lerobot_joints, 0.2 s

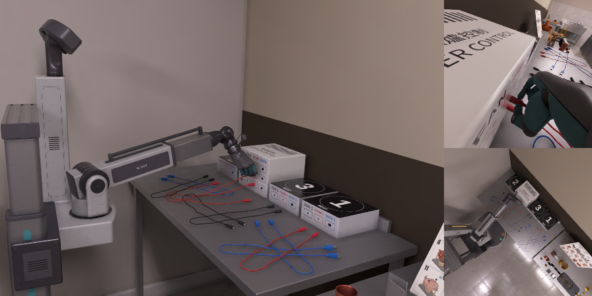R joints -12 100 176 -36 -83 103, 784 47 80, 38 10 -92, 12 -99 -5, 0, tips 14 36 104, 19 61 104, 7 33 70, -8 28 65, -17 30 57. Torso joints 452. Base. Camera -128 -1646 683, 40 89 -24, 92 -40 3
{"j1.pos": -12.1, "j2.pos": 100.0, "j3.pos": 176.4, "j4.pos": -36.2, "j5.pos": -83.3, "j6.pos": 102.6, "grip.pos": 0, "thumb_x.pos": 14.2, "thumb_y.pos": 35.8, "thumb_z.pos": 104.3, "index_x.pos": 18.7, "index_y.pos": 60.6, "index_z.pos": 104.0, "middle_x.pos": 6.9, "middle_y.pos": 32.7, "middle_z.pos": 69.9, "ring_x.pos": -8.0, "ring_y.pos": 28.4, "ring_z.pos": 64.7, "little_x.pos": -17.4, "little_y.pos": 30.4, "little_z.pos": 56.8, "t1.pos": 451.6, "forward.pos": 0.0, "left.pos": 0.0, "turn_left.pos": 0.0}

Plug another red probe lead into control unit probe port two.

{"j1.pos": -12.0, "j2.pos": 101.0, "j3.pos": 169.6, "j4.pos": -36.1, "j5.pos": -84.2, "j6.pos": 101.8, "grip.pos": 1, "thumb_x.pos": 14.7, "thumb_y.pos": 30.3, "thumb_z.pos": 104.8, "index_x.pos": 18.2, "index_y.pos": 64.0, "index_z.pos": 104.5, "middle_x.pos": 6.9, "middle_y.pos": 32.8, "middle_z.pos": 71.8, "ring_x.pos": -7.9, "ring_y.pos": 28.4, "ring_z.pos": 65.8, "little_x.pos": -17.2, "little_y.pos": 30.5, "little_z.pos": 58.5, "t1.pos": 451.6, "forward.pos": -0.3, "left.pos": -0.1, "turn_left.pos": 0.0}
